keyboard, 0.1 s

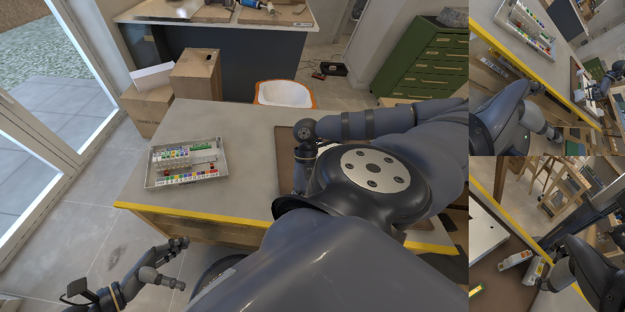R 230 539 248, 1 100 0, 11 0 -99, 38, tips 15 10 124, 15 83 125, 7 44 74, -10 40 66, -21 39 59. L -133 520 56, 98 18 9, 16 -42 -89, 96, tips 15 12 123, 21 -106 124, 4 -106 125, -13 -107 122, -28 -104 102. Base. Head -43 53. Camera 636, 0 80 61, 100 0 0

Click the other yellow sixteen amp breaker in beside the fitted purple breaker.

R> a1 f7 x7 thumb 0 1 0
